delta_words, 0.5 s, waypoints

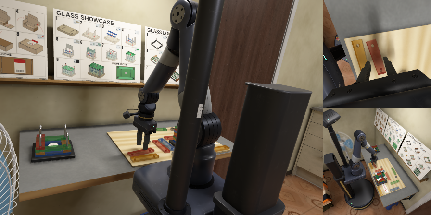R -29 412 882, -1 100 1, -62 -1 79, 39. Base. Camera 463, 3 26 97, 99 -14 0

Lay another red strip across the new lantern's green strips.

R down 27 away 1 B500500500
